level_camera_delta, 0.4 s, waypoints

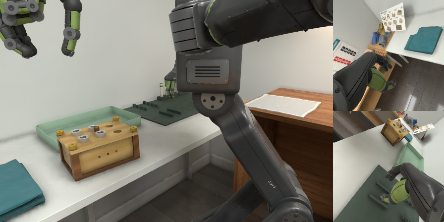R 38 308 1212, 0 100 0, -63 0 -77, 46, tips 15 16 124, 24 77 126, 6 77 126, -10 40 66, -21 39 60. L -158 14 333, -1 100 0, 99 1 12, 34, tips 15 -22 125, 24 -71 125, 6 -71 125, -10 -40 66, -21 -39 59. Base. Camera 1192, -1 31 95, 100 3 0

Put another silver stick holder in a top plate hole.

R617531607501522499501t500500500i500499500m500500500r500501499l500500500 L500500500500500500499t501500500i500500500m500500500r500500500l500500500 B500500500
